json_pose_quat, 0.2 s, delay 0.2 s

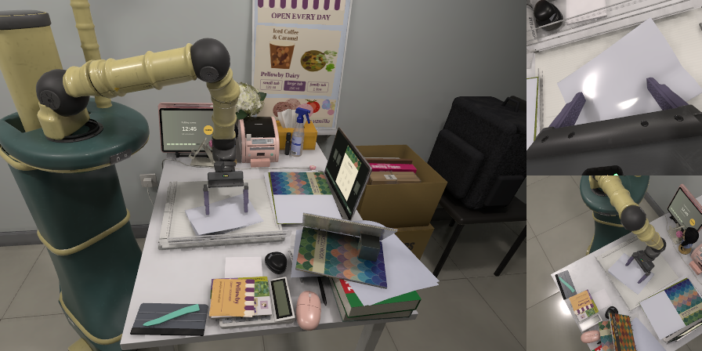R 391 242 26, 44 -43 -79, -70 -72 0, 110. Camera 933 -326 670, -49 68 -55, 79 61 5
{"arm": {"position": [0.391, 0.242, 0.026], "rotation": [0.122, 0.876, -0.356, 0.300], "gripper": 0.110}}

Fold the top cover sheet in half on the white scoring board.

{"arm": {"position": [0.384, 0.249, 0.069], "rotation": [0.120, 0.878, -0.357, 0.295]}}
